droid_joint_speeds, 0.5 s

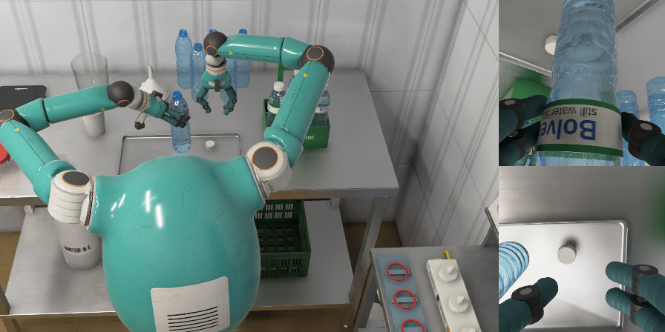R joints 115 66 -92 104 -69 82 -23, 449 -180 152, 0 0 -100, -14 -99 0, 37, tips 0 -27 145, 12 27 146, -12 26 146. L joints 87 52 -63 119 -107 50 117, 446 -59 150, 30 -68 -67, 91 42 -2, 50, tips 0 34 145, 12 -33 147, -12 -33 146. Torso joints 476. Base. Camera -1000 69 1384, 68 -17 -71, -21 -98 3

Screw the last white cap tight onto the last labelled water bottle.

[-0.19, -0.15, -0.11, 0.14, -0.24, -0.29, 0.21, 0.71, 0.000, 0.000, 0.000, 0.000, 0.000, 0.000, 0.000, 0.000, 0.000, 0.00, 0.00, 0.00, 0.00, 0.00, 0.00, 0.00, 0.72, 0.000, 0.000, 0.000, 0.000, 0.000, 0.000, 0.000, 0.000, 0.000, 0.000, 0.000, 0.000, 0.000]
